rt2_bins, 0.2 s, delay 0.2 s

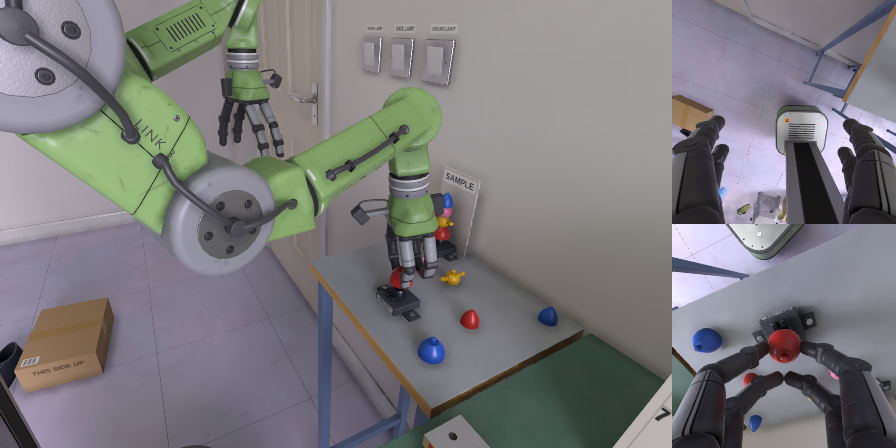R 457 -231 886, 11 -9 -99, 63 78 0, 31, tips 18 -23 147, 18 24 147, -18 7 142, -18 -8 142. L 428 165 1029, 0 0 -100, 0 -100 0, 126, tips 18 74 147, 18 -74 147, -18 -74 147, -18 74 147. Base. Camera -18 -484 1243, 66 59 -46, 68 -74 2

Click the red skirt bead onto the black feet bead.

0 128 128 125 128 128 128 223 128 128 128 128 129 129 128 129 128 128 128 128 128 128 128 128 128 128 0 128 128 128 128 128 128 128 128 128 128 128 128 128 128 128
